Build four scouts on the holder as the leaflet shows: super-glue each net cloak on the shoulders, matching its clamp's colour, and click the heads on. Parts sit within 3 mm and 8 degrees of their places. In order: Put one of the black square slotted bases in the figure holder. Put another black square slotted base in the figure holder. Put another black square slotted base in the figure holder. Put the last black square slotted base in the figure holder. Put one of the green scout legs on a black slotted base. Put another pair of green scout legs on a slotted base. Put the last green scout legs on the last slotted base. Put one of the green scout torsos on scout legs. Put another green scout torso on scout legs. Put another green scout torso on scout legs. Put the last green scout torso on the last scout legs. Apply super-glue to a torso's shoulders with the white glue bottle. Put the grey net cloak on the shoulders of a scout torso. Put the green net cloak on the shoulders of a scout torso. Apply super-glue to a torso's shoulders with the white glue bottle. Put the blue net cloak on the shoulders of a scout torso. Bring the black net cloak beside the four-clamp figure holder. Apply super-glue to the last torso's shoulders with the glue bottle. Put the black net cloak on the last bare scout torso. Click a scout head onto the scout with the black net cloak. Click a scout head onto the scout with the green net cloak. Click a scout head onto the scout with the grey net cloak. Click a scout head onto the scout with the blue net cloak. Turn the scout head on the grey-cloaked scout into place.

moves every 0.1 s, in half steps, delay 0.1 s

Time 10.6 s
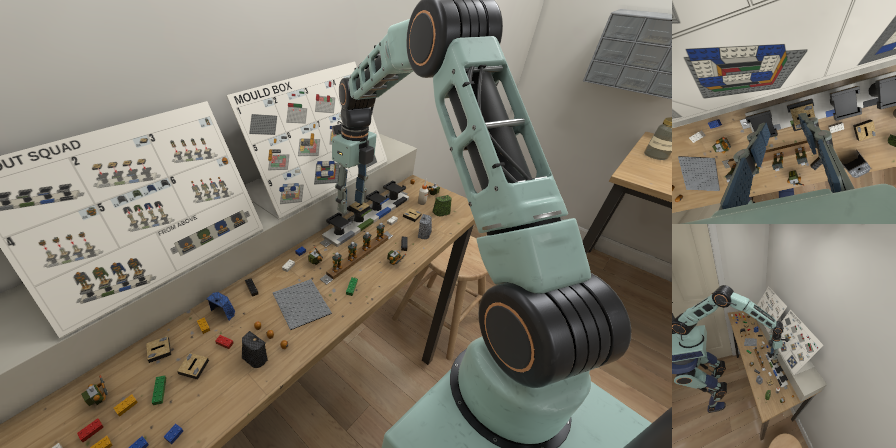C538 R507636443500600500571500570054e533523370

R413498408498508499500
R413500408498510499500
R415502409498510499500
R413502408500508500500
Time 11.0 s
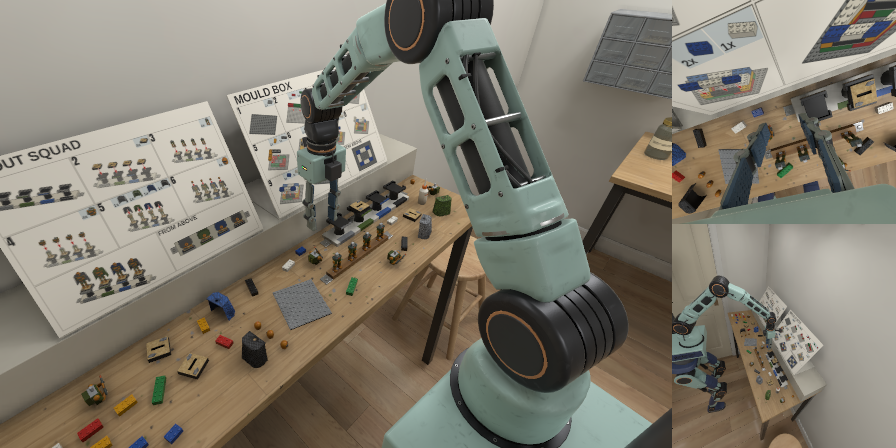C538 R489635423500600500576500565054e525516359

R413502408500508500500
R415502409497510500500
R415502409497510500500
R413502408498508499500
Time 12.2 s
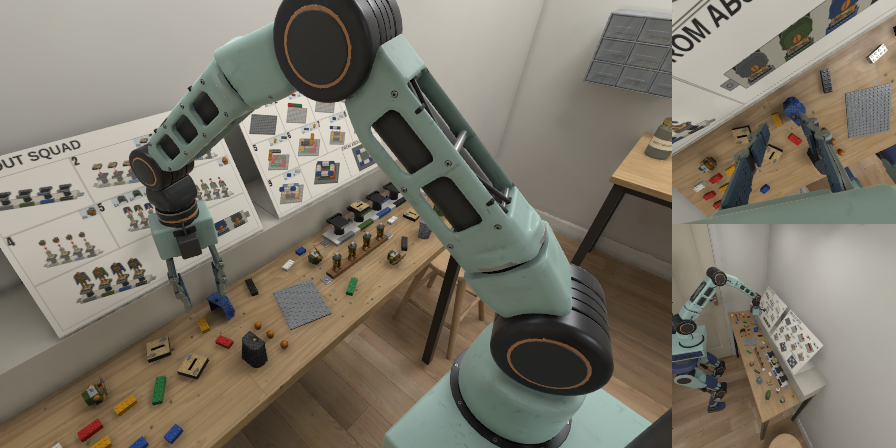C538 R434637366500600501587499549054e497518332

R425528419500508500500
R445536440499504502500
R468536465
R486522488
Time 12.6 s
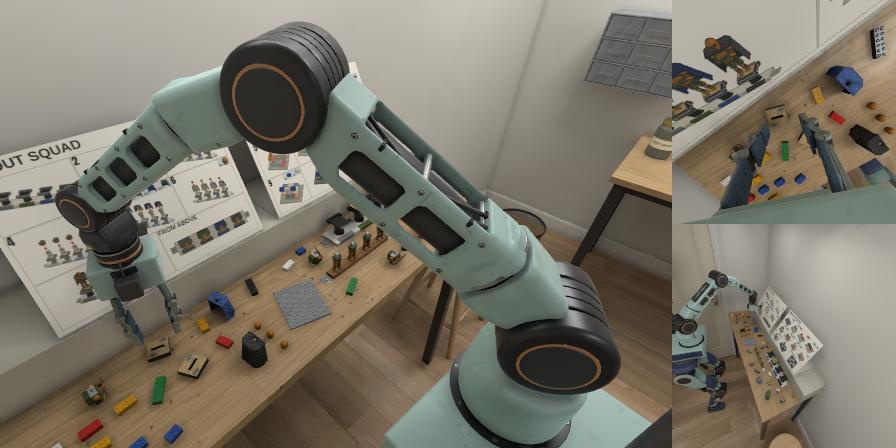C538 R416643347501600501590499544054e487527325

R497508498
hold
hold
R499504504
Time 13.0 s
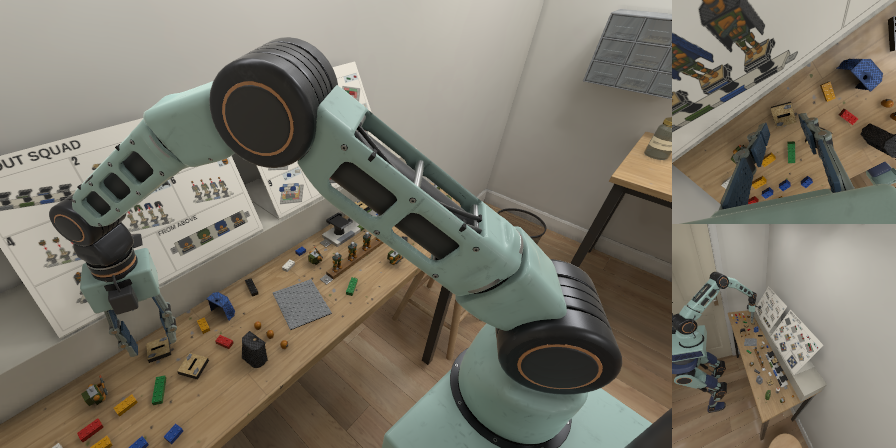C538 R414646345500600500590500544054e485529324

R499510509
R496516512
R498520510
R498524506
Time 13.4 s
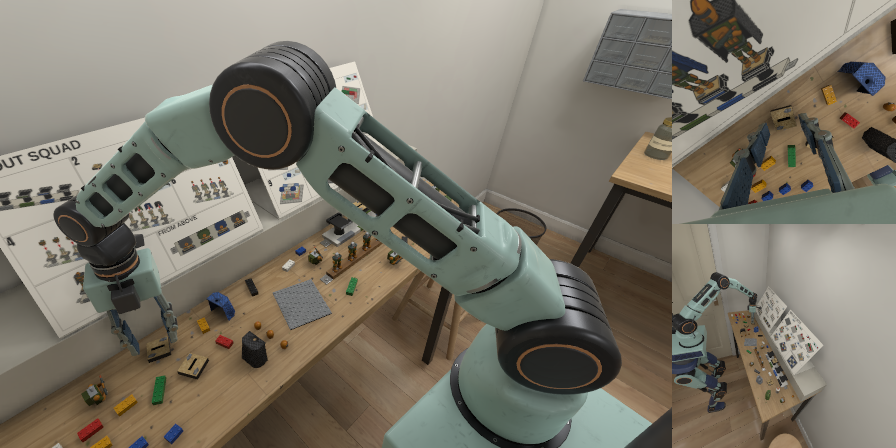C538 R413648347500600500590500544054e484530325

R499522502
R500516500
R500510500
hold
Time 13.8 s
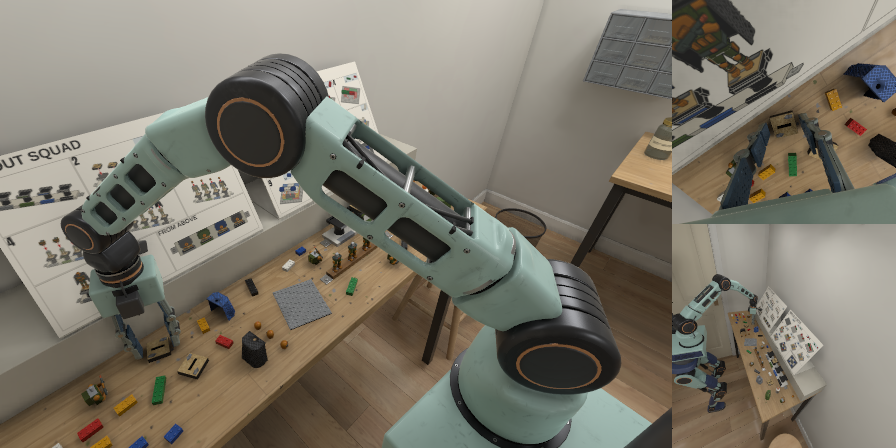C538 R413652348500600500590500544054e483533326

hold
R501498498500500500477
hold
R500500500
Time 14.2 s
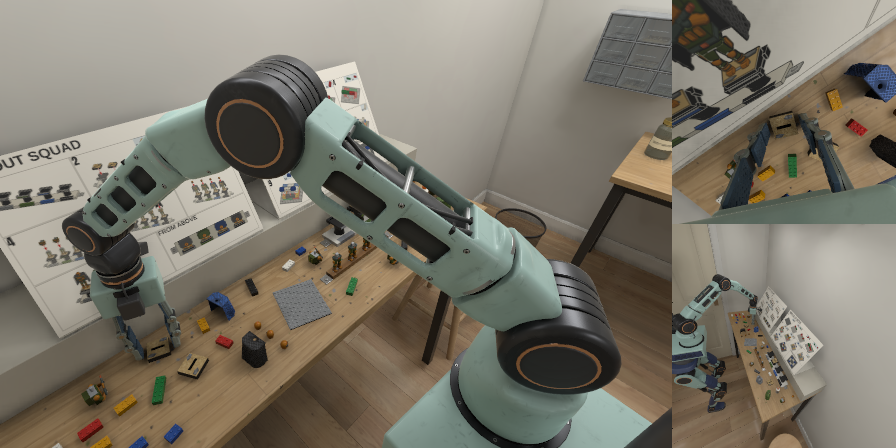C538 R413653348500600500590500544050e482533326

hold
hold
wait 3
R500492500
R502480501
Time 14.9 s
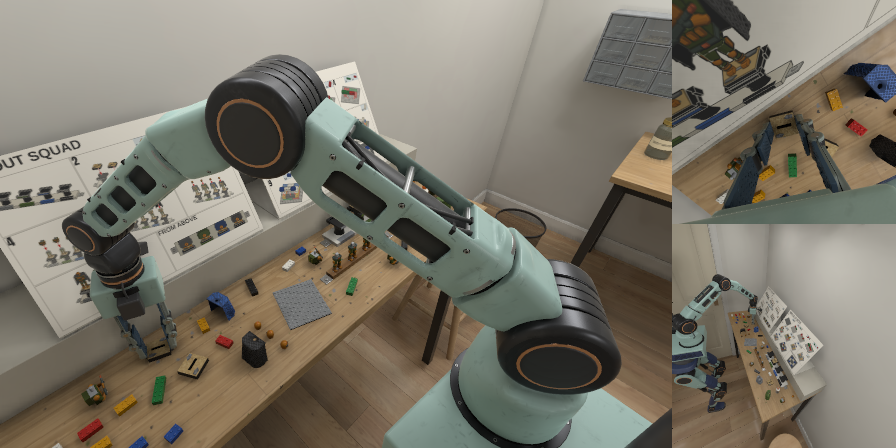C538 R413652348500600500590500544039e483533326

R507462507
R517452517500498500500
R537446541500494500500
R562446565500492500500
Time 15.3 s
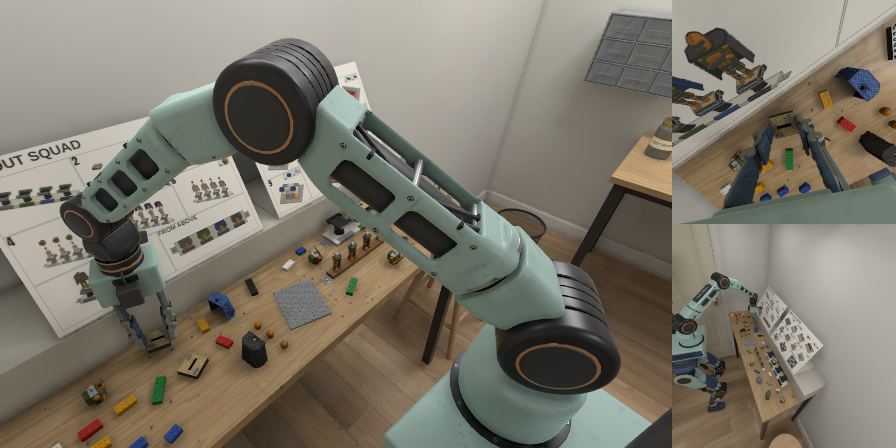C538 R415645349500600500589500545039e486528326

R578456581498490499500
R584472586498490499500
R583484587501490498500
R586488589501490498500
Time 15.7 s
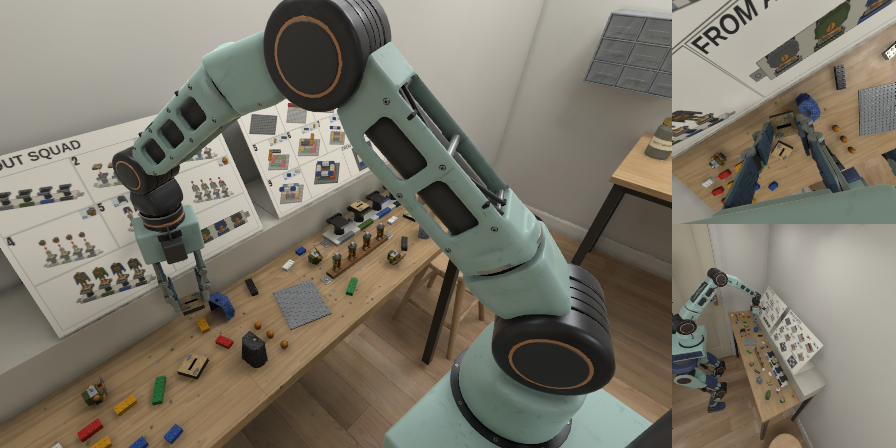C538 R431636365499600500586501551039e497518333

R585492588500490500500
R585494588500490500500
R586496589501490498500
R586496589501490498500
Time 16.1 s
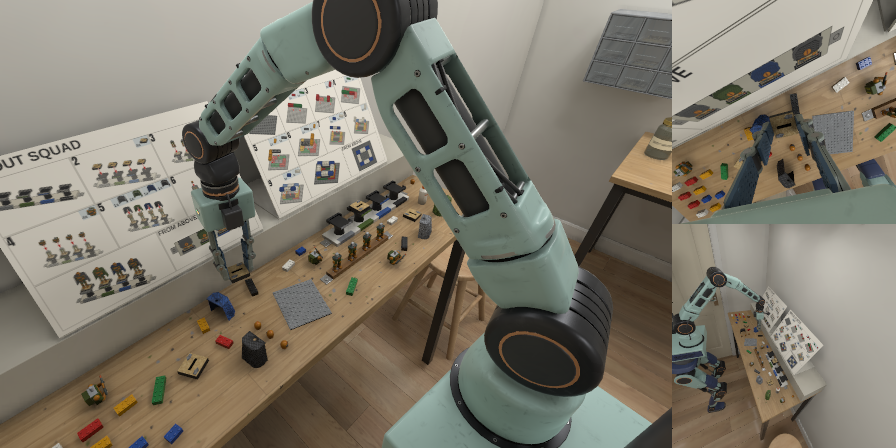C538 R450634384499600500582501557039e508514341

R585494588501490498500
R585494588500490500500
R586494589500490500500
R588496591501492498500
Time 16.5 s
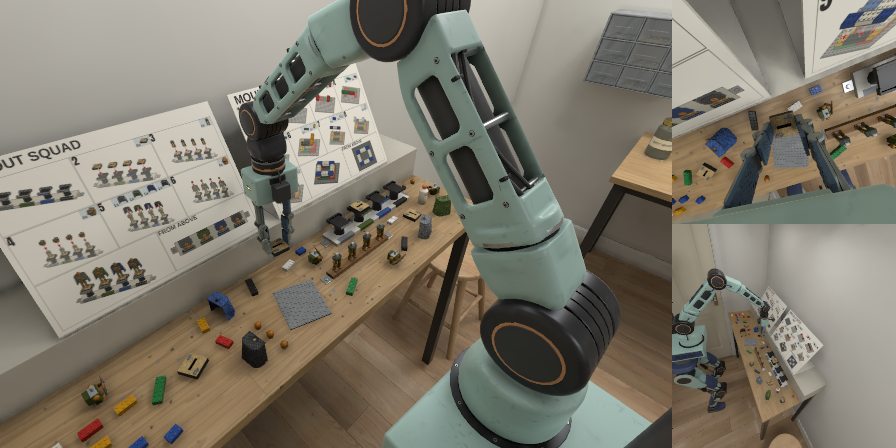C538 R466633401500600500578500563039e517513349

R586496587503492500500
R584498586503490500500
R584500586500490500500
R578504581500492500500
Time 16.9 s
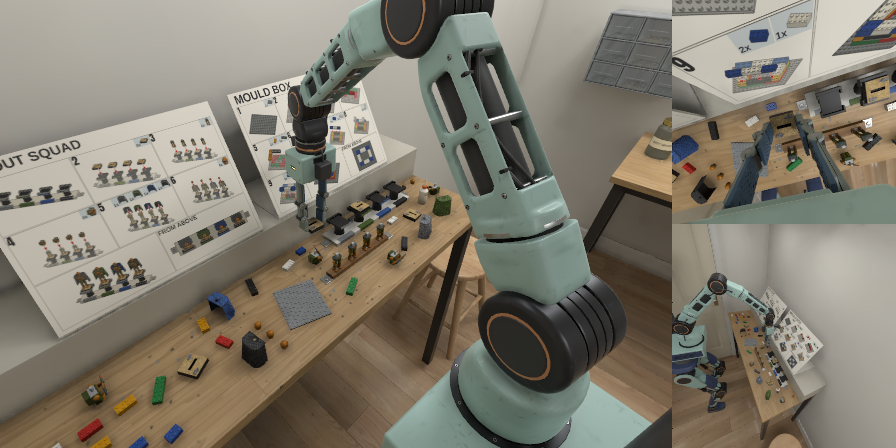C538 R488632422500600500573500569039e525515358

R562510565
R540514540503498500500
R518510520
hold
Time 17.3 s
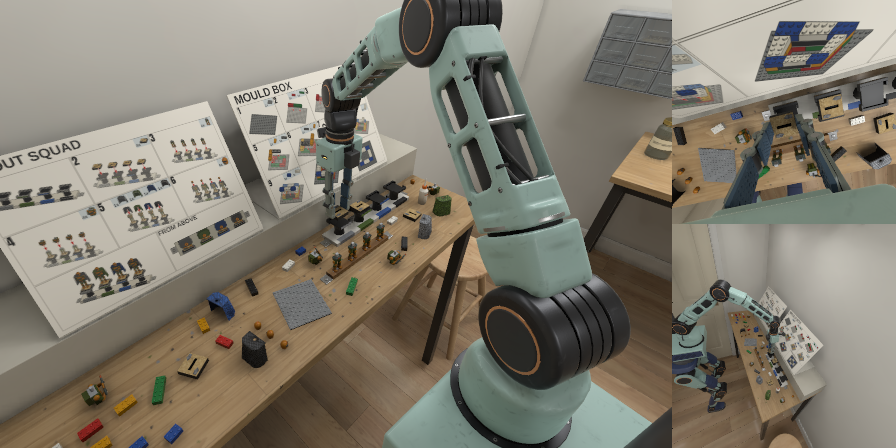C538 R501634435500600499570501572039e531520366

hold
hold
R499510502
R498520503
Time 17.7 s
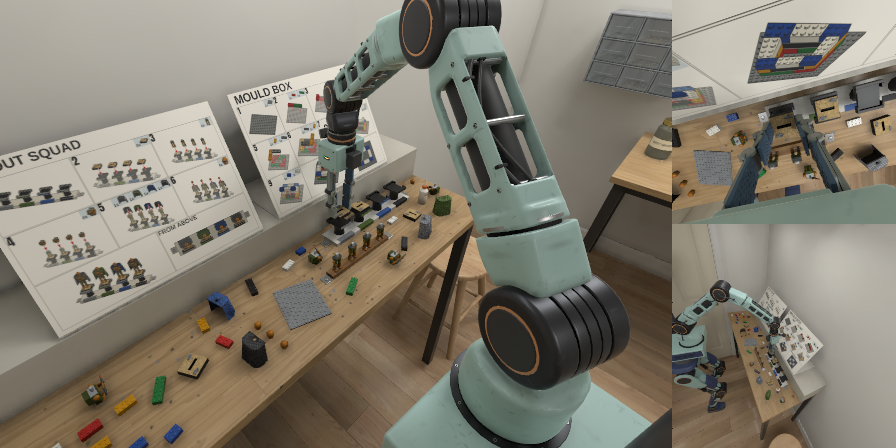C538 R502635437500600501570499572039e531520366

R498522503
R499518502500502500500
R500514500
R500510500
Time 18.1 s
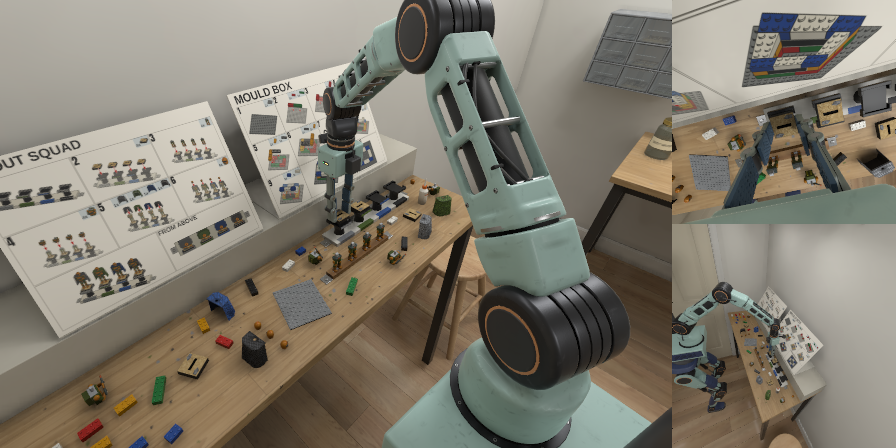C538 R502639437500600500570500571039e530522368

R500508500
R500510500
R499510502500500500500
R499506502
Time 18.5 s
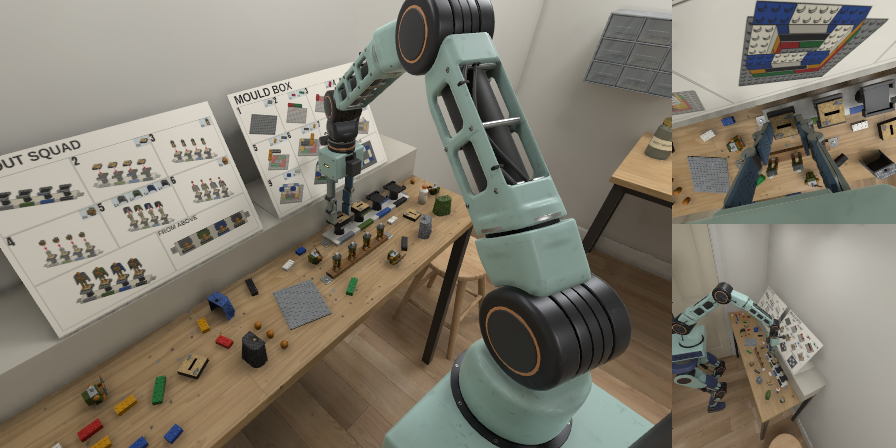C538 R502640437500600500570500571039e530523369

hold
hold
R499504502500500500510
R499504502500500500508
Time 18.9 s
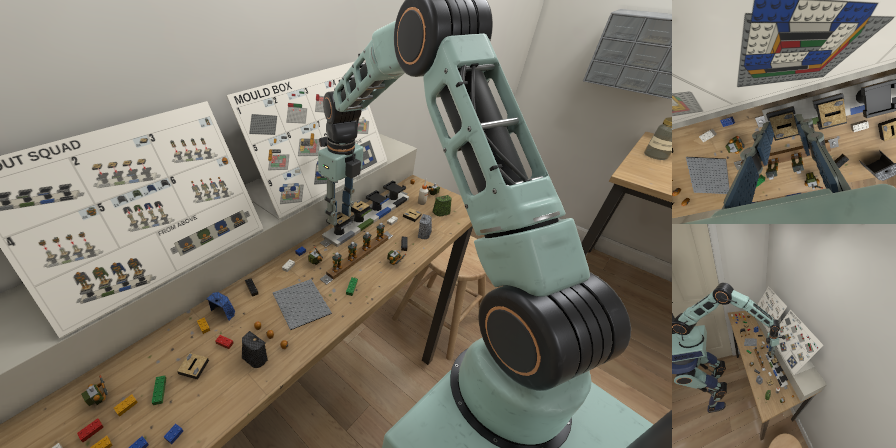C538 R502641437500600500570500571039e530523369

hold
hold
hold
hold
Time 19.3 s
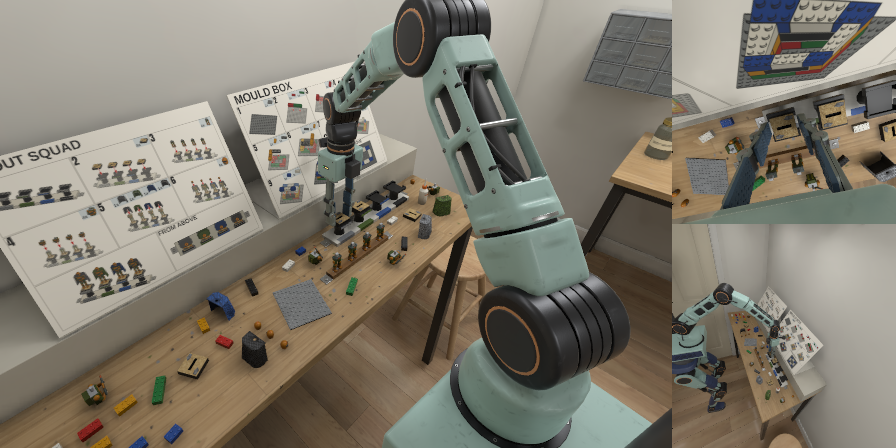C538 R502641437500600500570500571048e529523369

R500486500
R498474496500500500506
R488466479500498500500
R471466458500496500500
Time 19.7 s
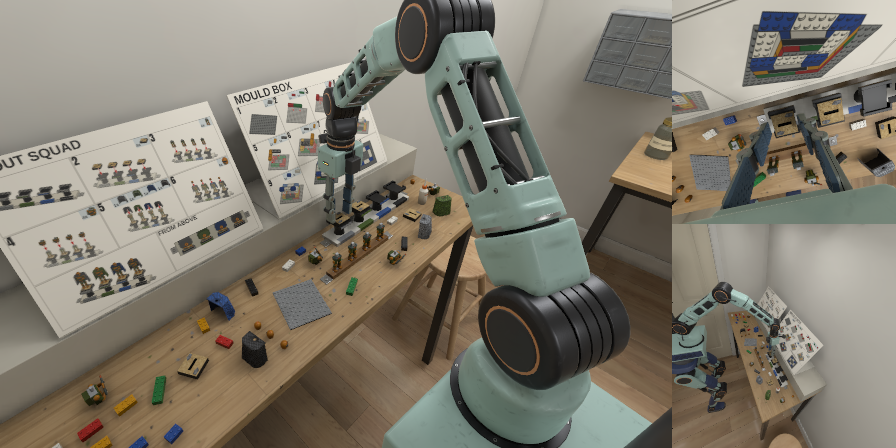C538 R501637436500600500570500572048e530522368

R452476430500490500500
R436486407500486500500
R431498396500484500500
R429504392498482499500
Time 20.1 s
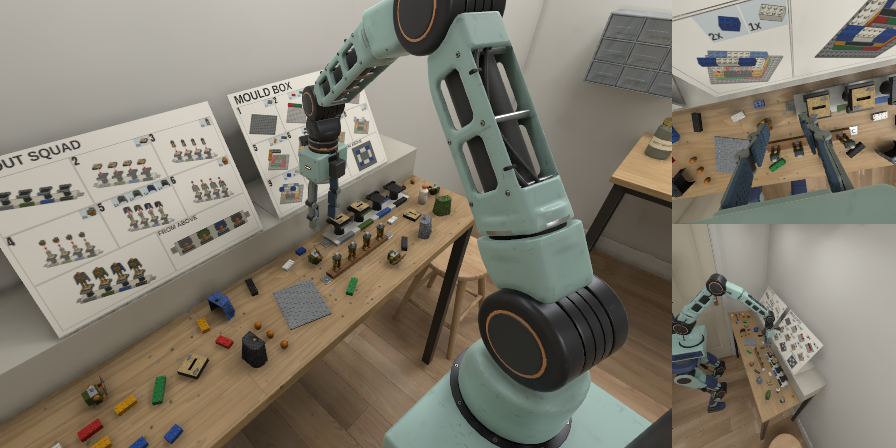C538 R490633420500600501564500577054e528514359

R431510393498482499500
R429512395498484499500
R431512396500484500500
R430512398499484502500
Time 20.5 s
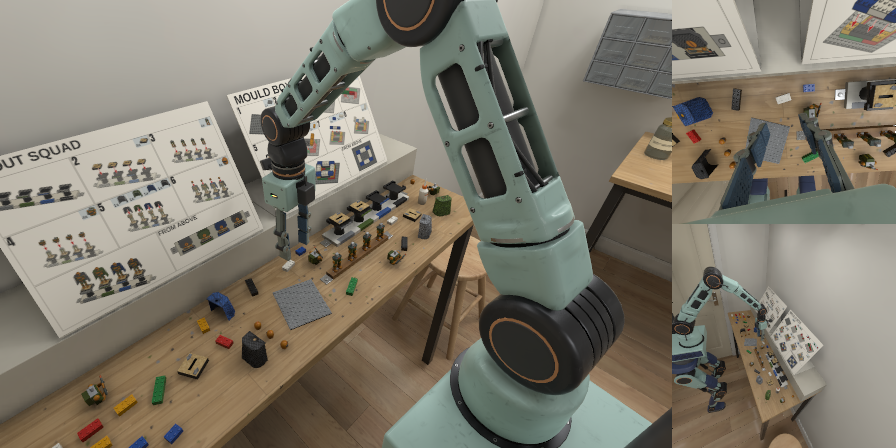C538 R474635397500600501553499585054e522510348

R428514394497482500500
R428512394498482499500
R431512396500484500500
R431514393499484502500
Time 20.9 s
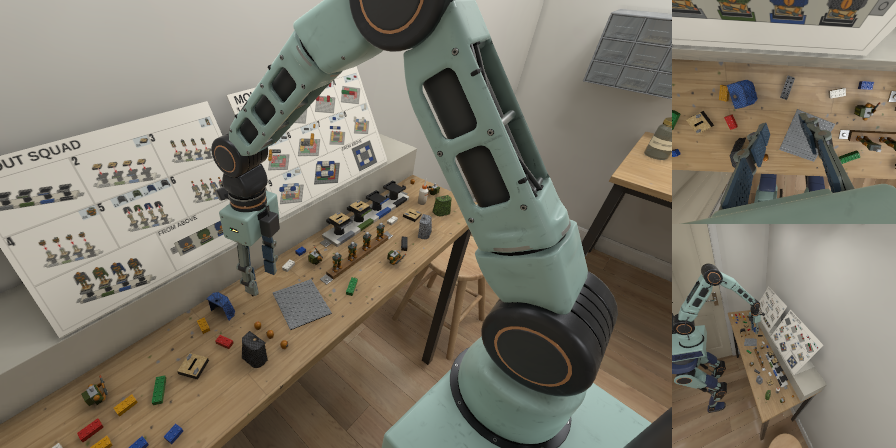C538 R460637377500600500543499590054e515509341

R431514396497484500500
R428516394498482499500
R432518399500484500500
R437520402499486502500
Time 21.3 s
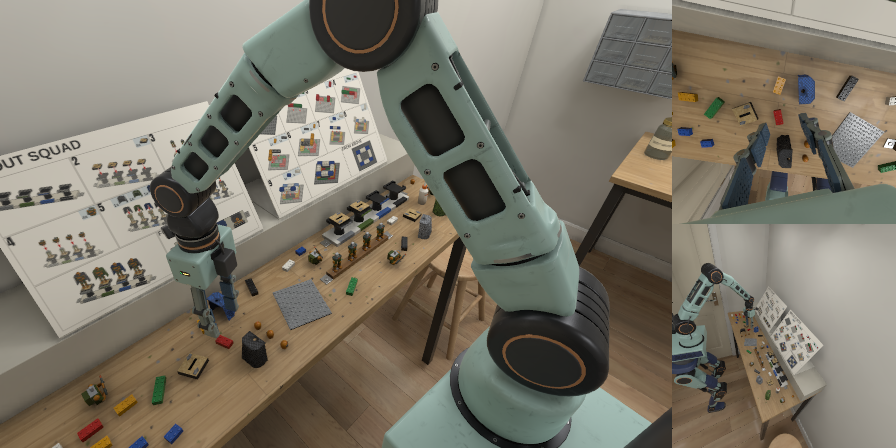C538 R443641352501600500530500595054e506512333

R451520427499490502500
R467522450
R483514476
R496504492
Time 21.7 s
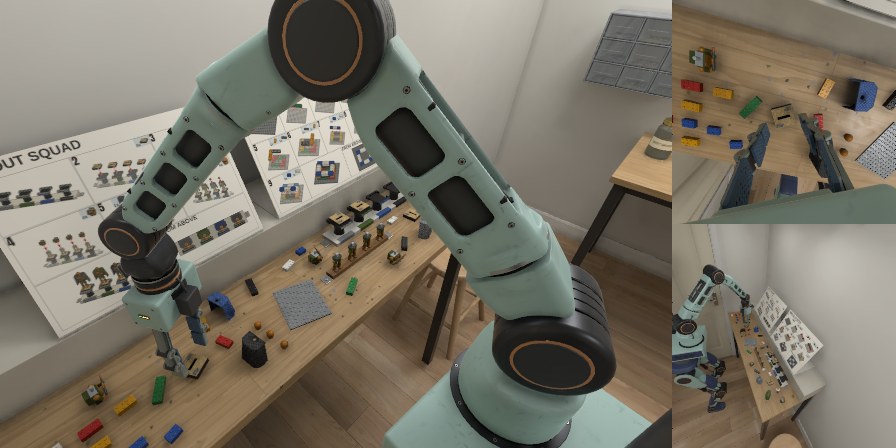C538 R433646337501600500525500597054e498516328

R502500501
hold
hold
hold
R498504503
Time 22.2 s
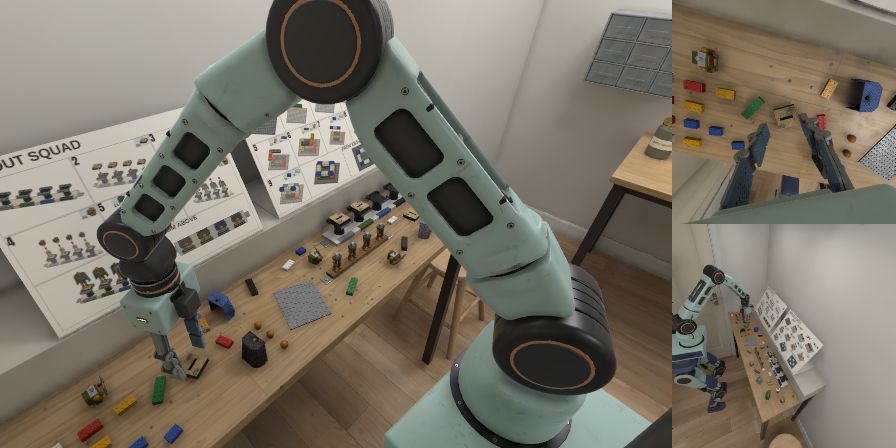C538 R433646337500600500525500597054e497516327

R497510508
R499518509
R497522508500498500500
R497524505
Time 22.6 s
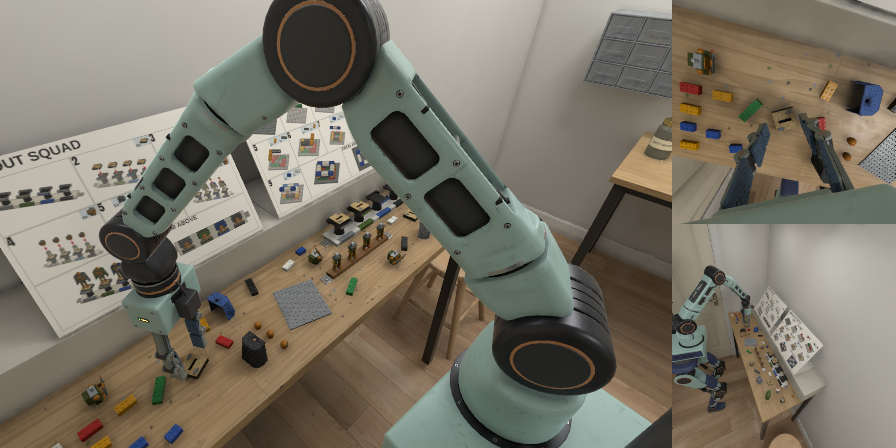C538 R433648338500600500525500597054e496518328

R499524502
R503518500
R501508498
hold
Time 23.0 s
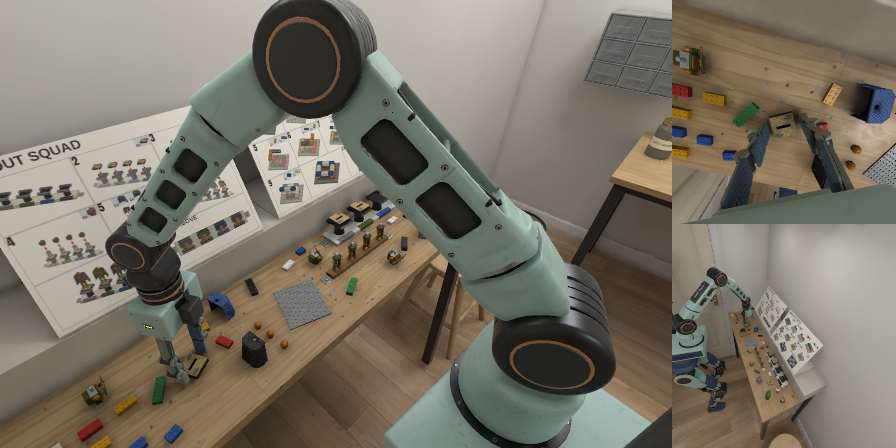C538 R433653339500600500524500597054e494520329

hold
R500500500500500500477
hold
hold
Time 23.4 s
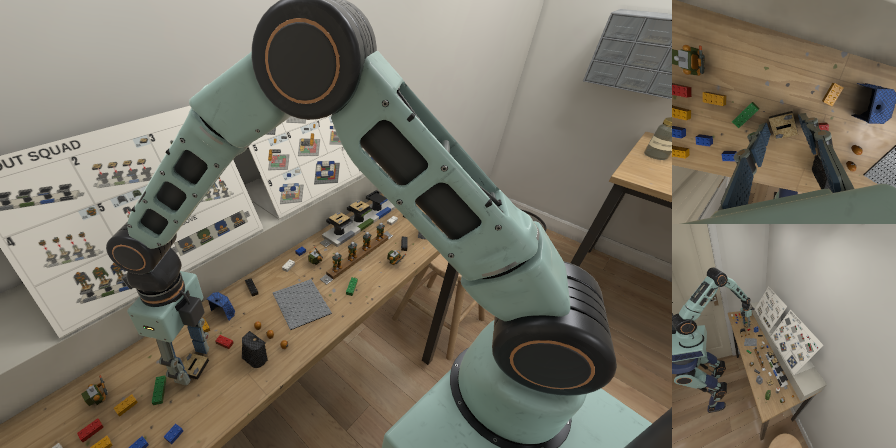C538 R433653339500600500524500597050e494520329

hold
hold
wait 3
R500492500
R502480501
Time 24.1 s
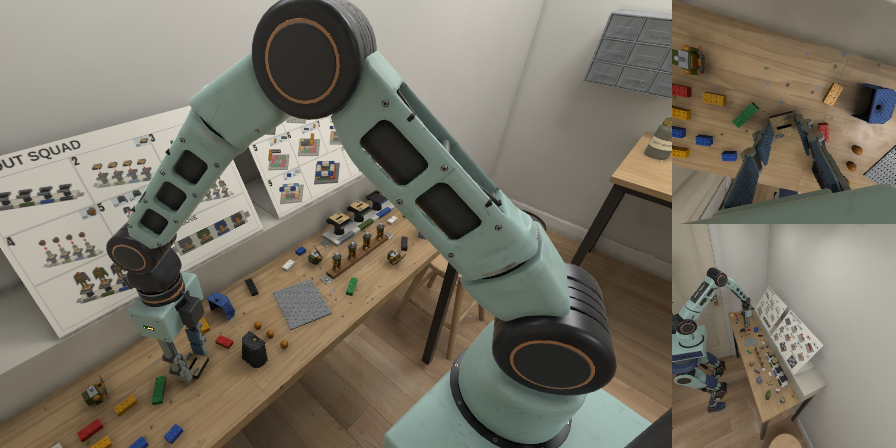C538 R433653339500600500524500597039e494520329

R506462509500502500500
R516448523
R538444551500506500500
R557448576500510500500
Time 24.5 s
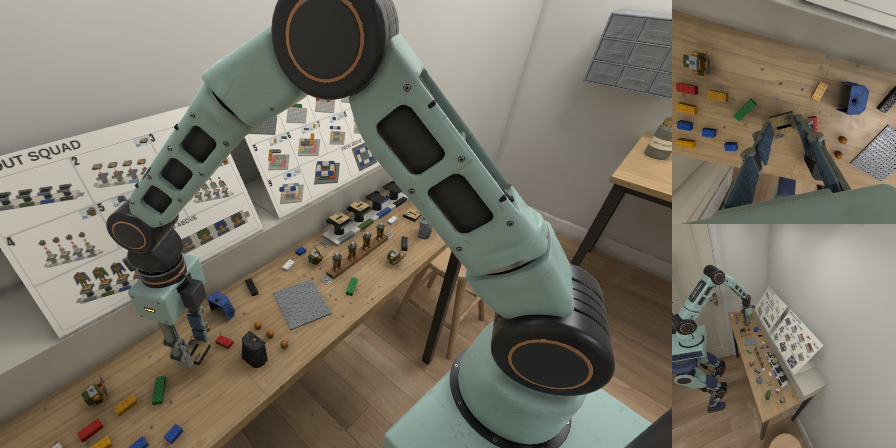C538 R434645341500600500525500597039e498516329

R570462592498512499500
R573476597498512499500
R576486604501512498500
R576490601501512498500
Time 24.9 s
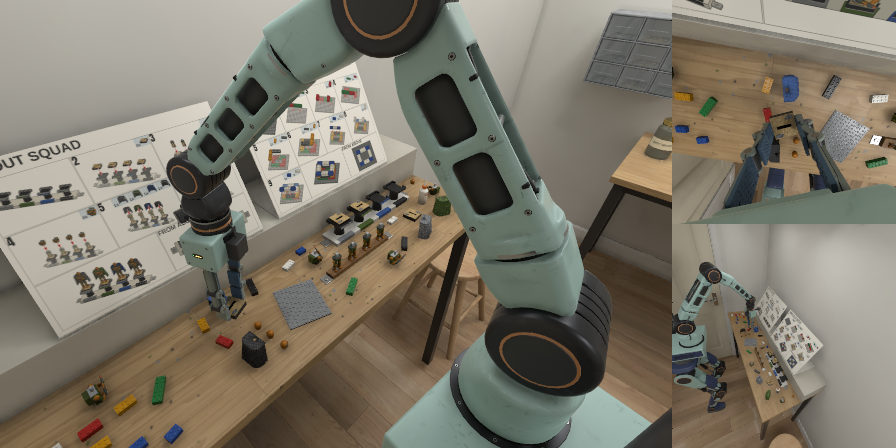C538 R449637360499600499533501594039e510509335

R576492604501514498500
R578494605500514500500
R577496603500512500500
R576496601501512498500
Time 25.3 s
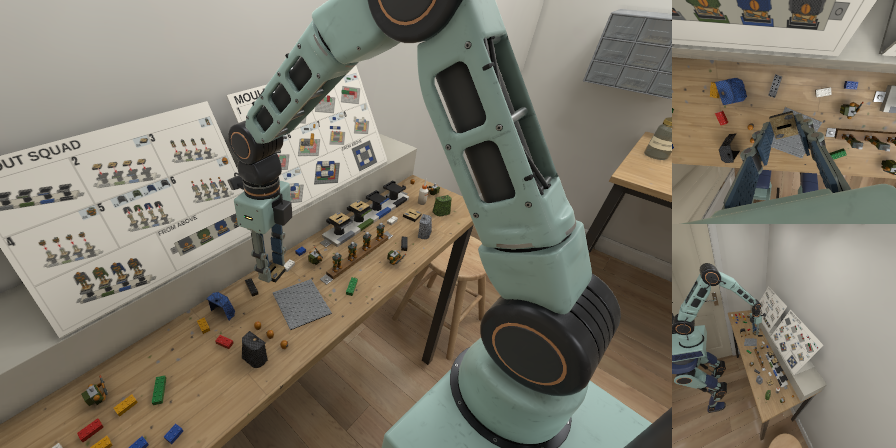C538 R468635385499600499543501590039e519508342

R577496603501512498500
R576496601502512501500
R577496603502514501500
R577496603501514498500
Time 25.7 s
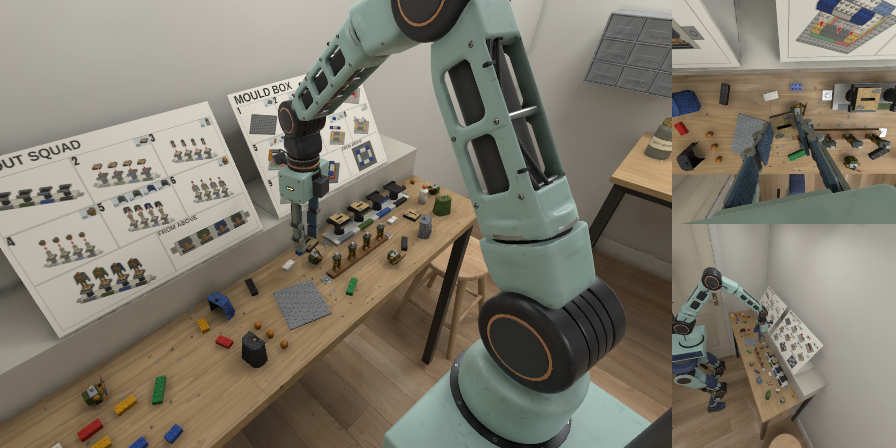C538 R485634407499600499551501586039e526509351

R574496603501512498500
R576496601500512500500
R577496603502514501500
R577496603503512500500
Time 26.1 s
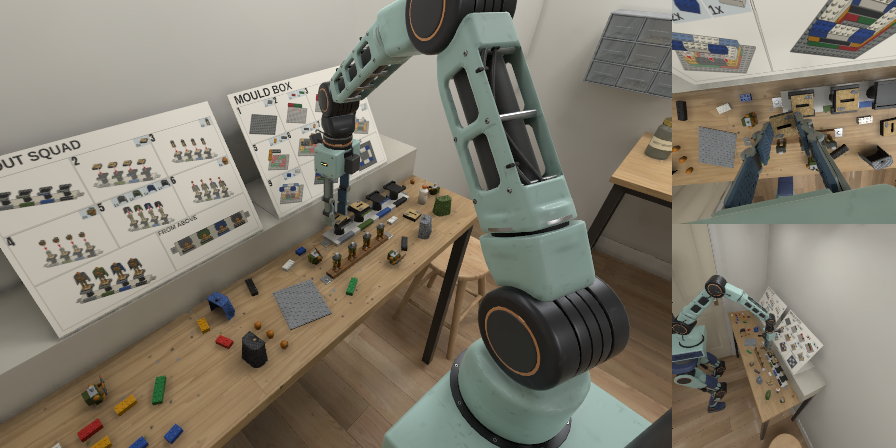C538 R502633429500600499559501580039e531515361

R576496601503512500500
R577498603503512500500
R576502601502512501500
R572506596500510500500
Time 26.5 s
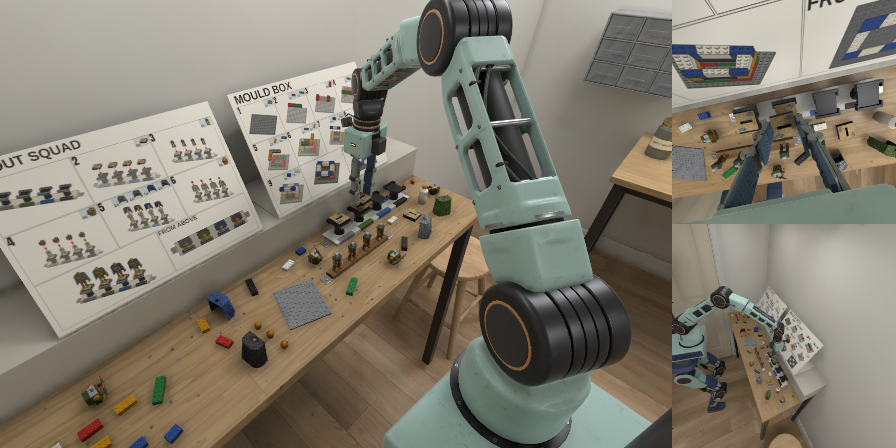C538 R519632451500600499566500575039e537524372

R557512576501506498500
R538514551503504500500
R517508524
hold
